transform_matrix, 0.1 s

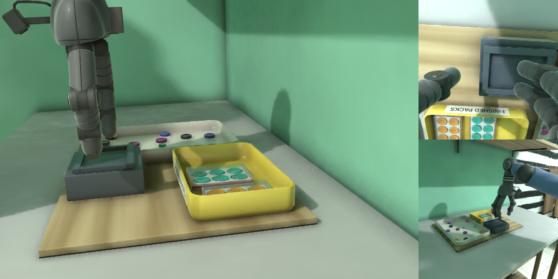R 644 -355 95, 1 -1 -100, 51 86 0, 69, tips 0 -46 176, 15 45 178, -15 45 178. Base. Camera 410 -862 219, 62 74 -25, 76 -65 -4
matrix: -0.862 0.506 0.009 0.644 0.506 0.862 -0.009 -0.355 -0.012 -0.003 -1.000 0.095; gripper: 0.069; thumb: 0.000 -0.046 0.176; index: 0.015 0.045 0.178; middle: -0.015 0.045 0.178
base: 0.000 0.000 0.000

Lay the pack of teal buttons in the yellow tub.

matrix: -0.862 0.506 0.003 0.643 0.506 0.862 -0.005 -0.354 -0.005 -0.003 -1.000 0.095; thumb: 0.000 -0.047 0.176; index: 0.015 0.046 0.178; middle: -0.015 0.046 0.178
